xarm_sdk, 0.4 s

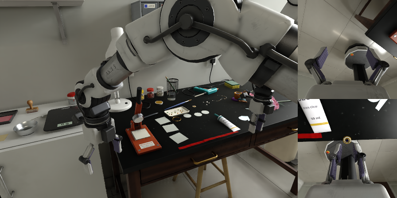R 364 -320 22, 0 0 -100, -52 -85 0, 30. L 680 248 94, 0 0 -100, 0 -100 0, 96. Camera 310 498 467, 57 -73 -39, -80 -60 -4
right.set_servo_cartesian([364.2, -320.4, 22.0, -179.7, -0.1, -31.4])
right.set_gripper_position(261)
left.set_servo_cartesian([679.9, 247.9, 94.4, -179.9, 0.1, 0.0])
left.set_gripper_position(850)

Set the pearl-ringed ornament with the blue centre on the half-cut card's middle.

right.set_servo_cartesian([366.4, -321.6, 11.3, -179.7, 0.0, -31.4])
right.set_gripper_position(217)
left.set_servo_cartesian([680.1, 247.8, 94.3, -179.9, 0.0, 0.0])
